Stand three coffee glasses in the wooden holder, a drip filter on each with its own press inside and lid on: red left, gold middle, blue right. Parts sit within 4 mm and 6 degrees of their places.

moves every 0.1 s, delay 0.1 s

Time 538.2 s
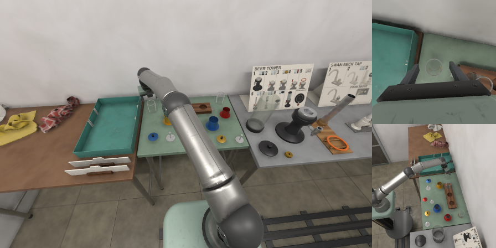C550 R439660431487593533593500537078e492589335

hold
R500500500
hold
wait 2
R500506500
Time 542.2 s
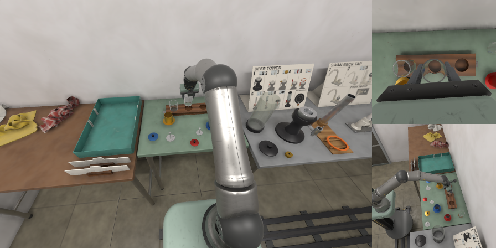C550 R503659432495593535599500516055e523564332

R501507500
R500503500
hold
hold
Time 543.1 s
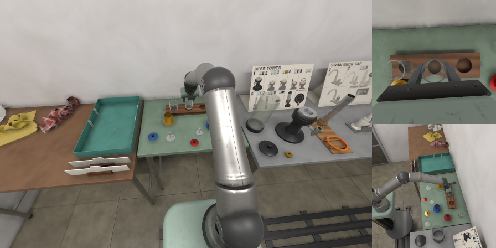C550 R504666432495593535599500515055e523567334

R500513500
R500507500
R499502500
hold
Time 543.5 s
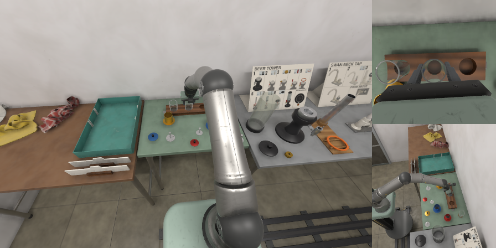C550 R504671432495593535599500515055e522569336

hold
hold
R500501500500500500515
hold
hold
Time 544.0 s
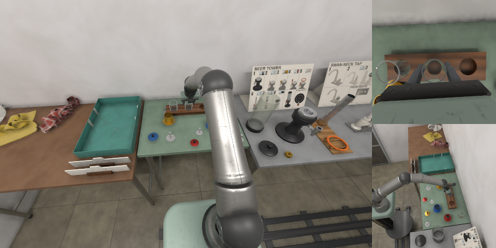C550 R503672432495593535599500515069e522569336

hold
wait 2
R500491500
R500480500
R500467500
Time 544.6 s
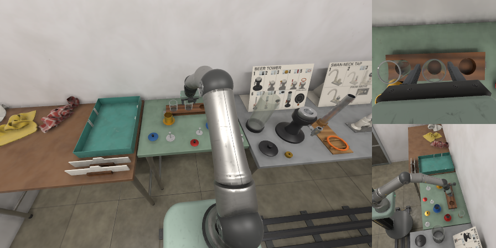C550 R503669432495593535599500515070e522569336

R502460500500501500503
R510466503
R520478507500501500503
R534490513500503500500
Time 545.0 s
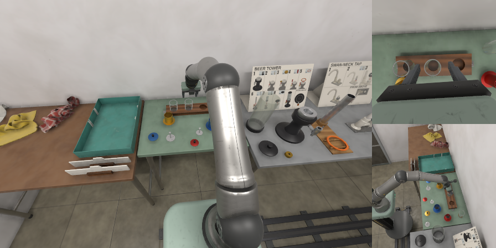C550 R506654433495593536599500514076e524562332

R544496516500504500500
R550501518499505500500
R550502519500506500500
R550504518501506500500
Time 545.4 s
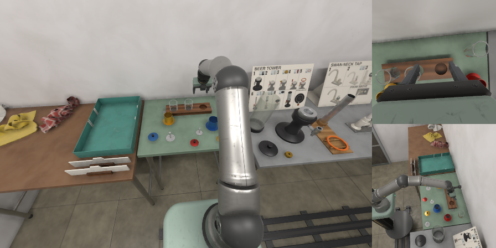C550 R526653441497593535600500508076e532565334

R550505518500507500503
R550507518500506500500
R548508518500505500500
R542508515500505500500
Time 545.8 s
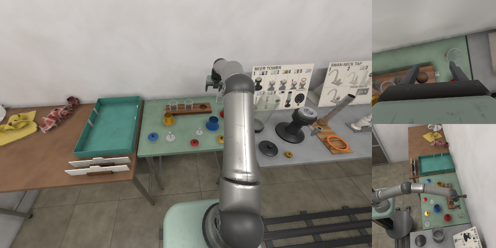C550 R548655448500593535600500499079e541575340

R534509513501504500500
R524509509501502500500
R516508506
R508506504500501500500
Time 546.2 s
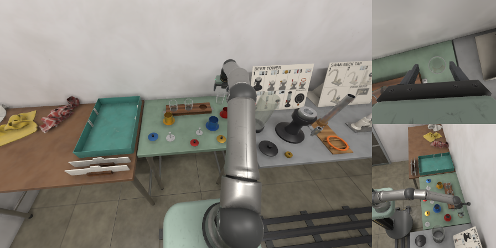C550 R561659454502593536600500494079e548586344

R503504502
R501502500
R501501500
hold
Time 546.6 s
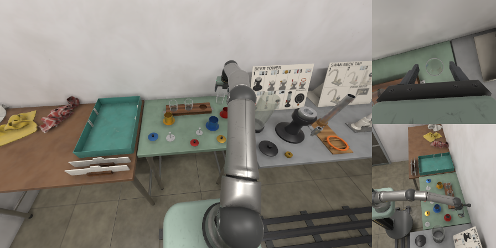C550 R563661454502593536600500493079e549589345

hold
hold
R500506500
R500514501
R500521501
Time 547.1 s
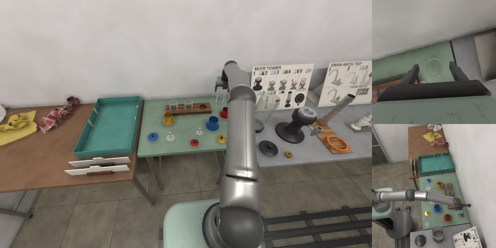C550 R563662454502593536600500493079e549590345

R500522500
R499520500
R500516500
R500510500
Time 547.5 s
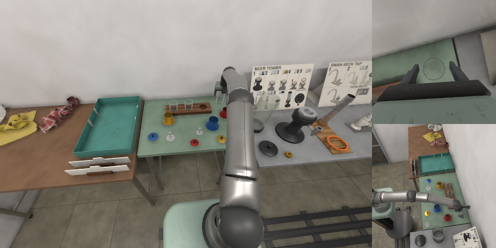C550 R563670454502593536600500493079e549594347

R500505499
R500502500
hold
hold
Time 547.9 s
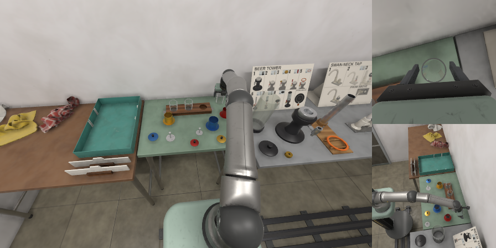C550 R563674454502593536600500493079e549595347

R500500500500500500469
hold
hold
hold
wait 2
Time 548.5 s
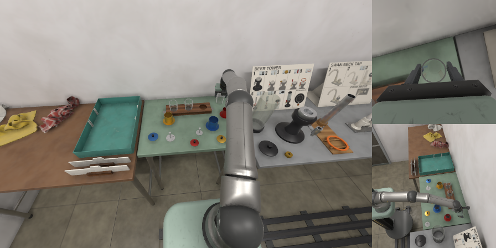C550 R563674455502593536600500493055e549595347

hold
hold
R500500500500500500492
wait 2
R500492500500500500490
R498483498
R488474493500499500500
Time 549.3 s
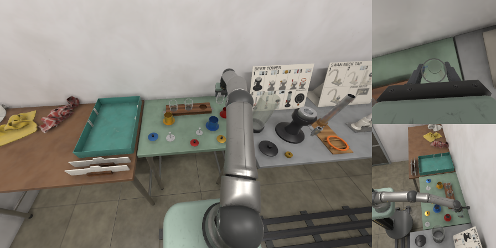C550 R563671454502593536600500493055e549595347

R477471487500497500500
R466475481500496500500
R461484476500496500500
R458492475500496500500
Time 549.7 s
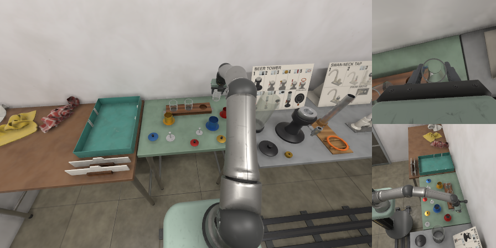C550 R551661448501593536600500497055e545580342

R459497476499495500500e486473485
R464502479499496500500
R473505483500498500500
R480506488500499500500
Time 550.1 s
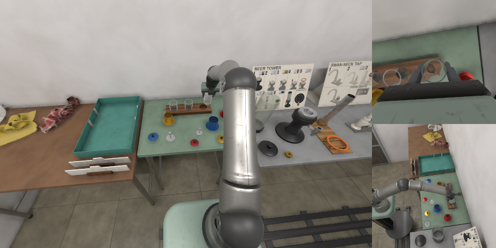C550 R535660438499593536600500503055e538567336

R488506493500499500500
R494505497
R498504499
hold
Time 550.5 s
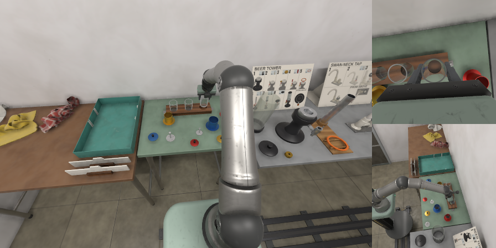C550 R530663435498593536600500504055e535565334

R500501500
hold
hold
R500506499
R499512499
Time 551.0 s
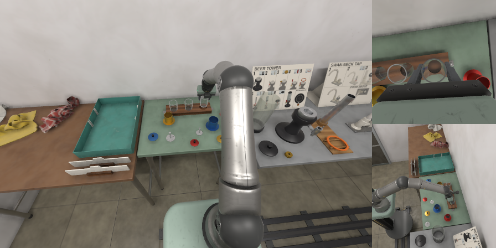C550 R530664435498593536600500504055e535565334

R499516500
R500516500
R500513500
R500508500
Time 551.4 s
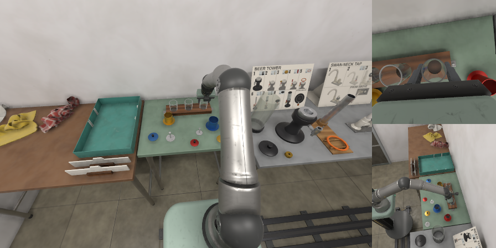C550 R530671435498593536600500504055e535568336

hold
hold
R500501499500500500515
hold
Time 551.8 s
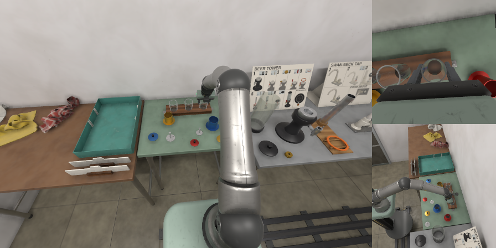C550 R530672435498593536600500504057e535569337

hold
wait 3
R500491500
R500479500
R500466500
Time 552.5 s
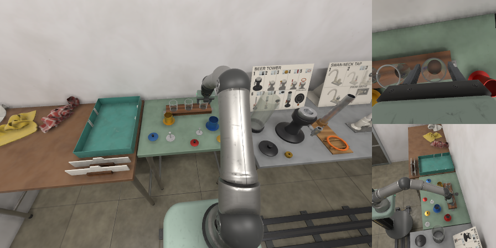C550 R530671435498593536600500504070e535568336

R502460500
R510467496499500500500
R521481492498502500500
R535496486497504500500
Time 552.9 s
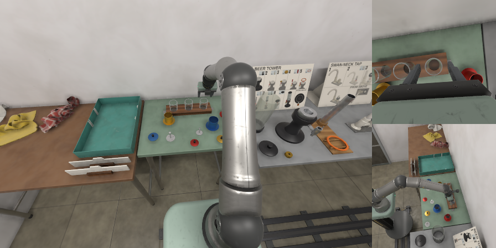C550 R532656434498593536600500504070e536561332

R545505482496505500500
R550511480496506500500
R549514480496506500500
R543516483496506500500
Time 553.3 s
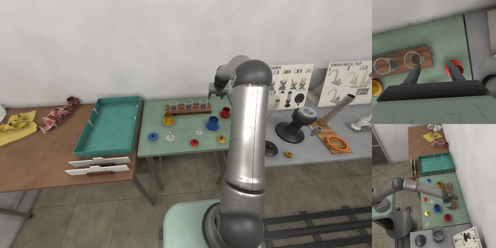C550 R550657427501595531600500497070e544558329

R535517486497505500500
R524515490498503500500
R516511493
R508508496499501500500
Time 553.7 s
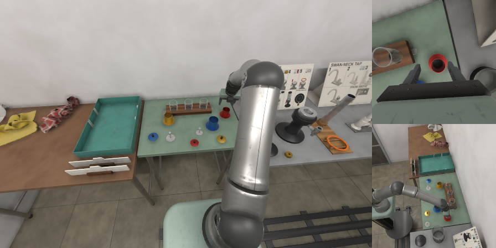C550 R565663421503596527599500490070e551560329

R504506498
hold
hold
R500500501
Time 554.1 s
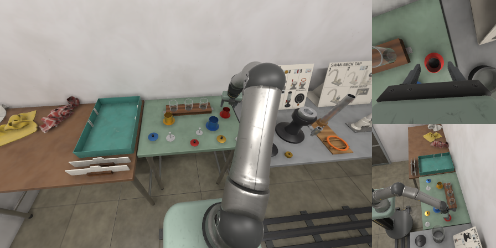C550 R568666419503597526599500489070e552561329

hold
hold
hold
R499506499
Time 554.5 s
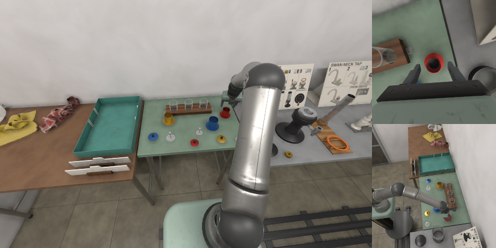C550 R568666420503597526599500489070e552561329

R499513499
R499520499
R499523499
R500521500
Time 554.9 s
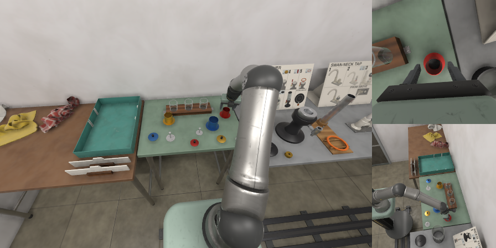C550 R567673419503597526599500489070e552563331

R500515500
R500509500
R500504500
hold
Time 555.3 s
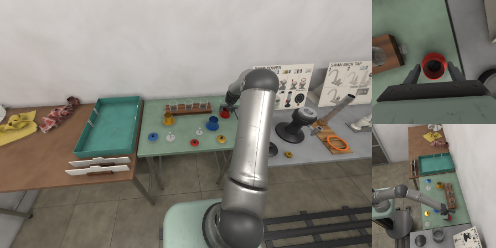C550 R567678419503597526599500489070e553567333

R500501500500500500470
hold
R500500500
hold
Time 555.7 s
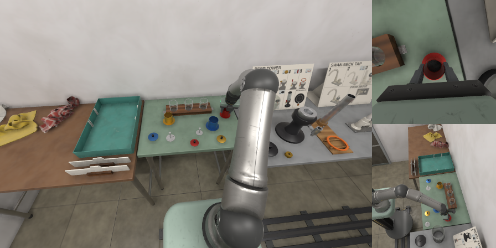C550 R567679419503597526599500489048e553567333

hold
R500500500500500500492
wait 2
R500491500500500500490
R498481500
R491469501500498500500
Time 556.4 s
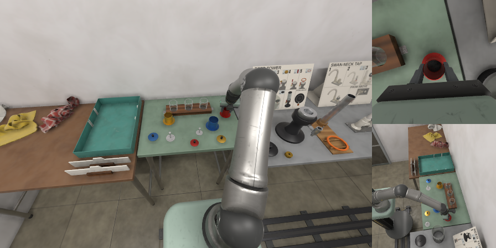C550 R567676419503597526599500489047e553566333

R482461502500497500500
R471461503500496500500
R462467504500495500500
R457474505499495500500
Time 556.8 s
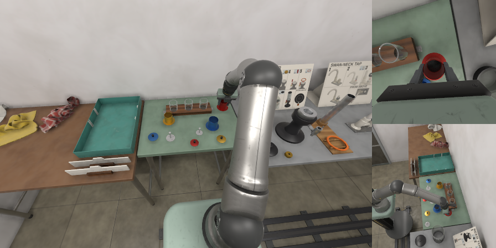C550 R558660420502596526600500494047e548558328

R454479505499495500500
R452483505500494500500
R451486505500493500500
R450488505500493500500
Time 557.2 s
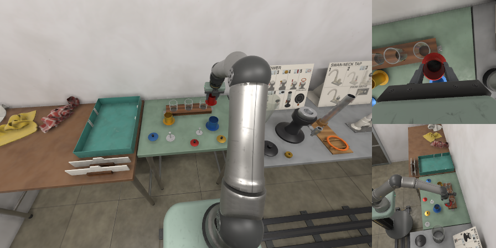C550 R537651422500597526600500503047e539555326

R449490506500494501500
R448493505500494501500
R448495505500494500500
R448497505501494500500
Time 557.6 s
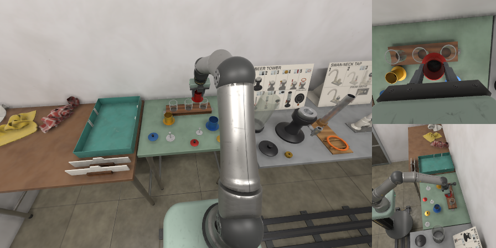C550 R517648424497597525599500511047e530556327

R449499506501494500500
R450502506500494500500
R451505505500495500500
R458507504500497500500
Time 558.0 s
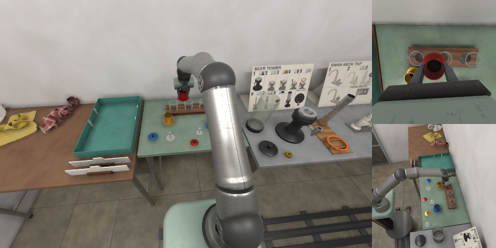C550 R492648427495597525598500521047e520560329

R466508503500497500500
R477510503
R486510502
R494507501
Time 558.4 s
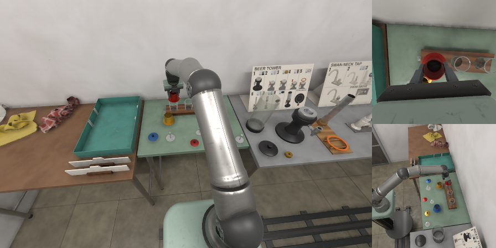C550 R479651428494597525597500525047e513567332

R498505500
hold
R500501500
R500500500500499500500
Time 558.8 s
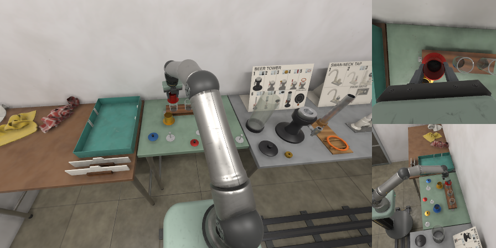C550 R478653428494597525597500525047e511568333

hold
hold
R499504500
R499509500
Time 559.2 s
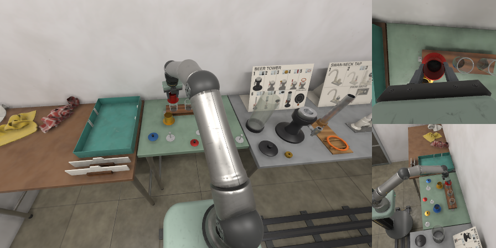C550 R478654428494597525597500525047e512568333

R499511500
R500510500
R500508500
R500505500
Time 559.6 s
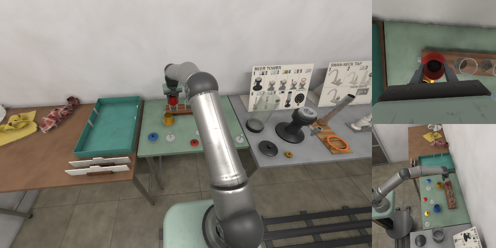C550 R477658428494597525597500525047e511570334

hold
hold
R500500500500500500515
hold
hold
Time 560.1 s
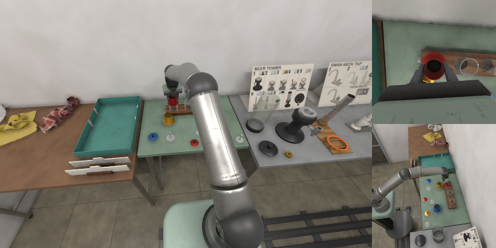C550 R477659428494597525597500525052e511570334

hold
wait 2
R500492500
R500482500
R500469500
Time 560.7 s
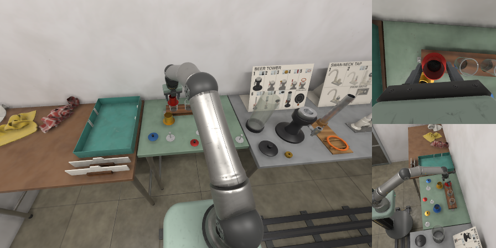C550 R477658428494597525597500525062e511570334

R500461499500500500505
R499468494
R496484486500500500507
R492503475500499500500
